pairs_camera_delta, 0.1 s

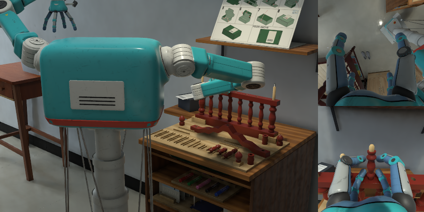R 321 -110 2046, 66 -21 72, 54 80 -26, 36, tips 0 -25 123, 25 0 123, 0 25 123, -25 0 123. L -462 -362 1986, 1 96 30, 99 2 -11, 126, tips 0 73 123, 73 0 123, 0 -73 123, -73 0 123. Base. Camera 746, -1 -95 -30

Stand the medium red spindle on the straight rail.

R: position x=-10 y=+3 z=-12 rotation rx=-0.1 ry=-0.1 rz=+0.2 grip=-1 thumb thumb_x=+0 thumb_y=+0 thumb_z=+0 index index_x=-1 index_y=+0 index_z=+0 middle middle_x=+0 middle_y=+0 middle_z=+0 ring ring_x=+0 ring_y=+0 ring_z=+0 | L: position x=+0 y=+0 z=+0 | base forward=+0 left=+0 turn_left=+0.0
